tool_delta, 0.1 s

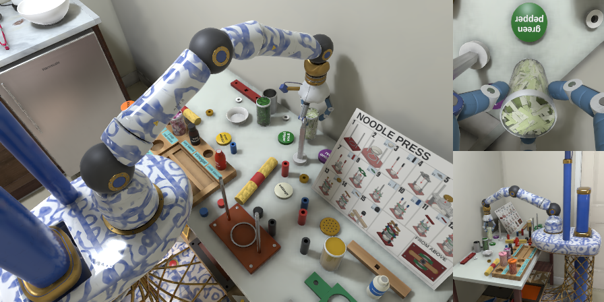R 197 759 751, 1 100 -1, 64 0 77, 46, tips 0 -31 146, 27 16 146, -27 15 146. Base. Camera 878, -8 77 64, 99 10 0

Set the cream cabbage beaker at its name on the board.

R530472477500500501485t500512496i484490493m515492494 B500500500
